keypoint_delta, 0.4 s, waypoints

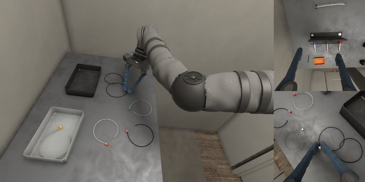R 28 500 484, -22 91 -36, -85 0 53, 7. L -71 361 -557, 0 100 0, 22 0 98, 124. Camera 518, 10 72 69, 99 -14 0

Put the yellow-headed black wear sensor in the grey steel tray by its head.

R425372388500514543516514549 L500500500
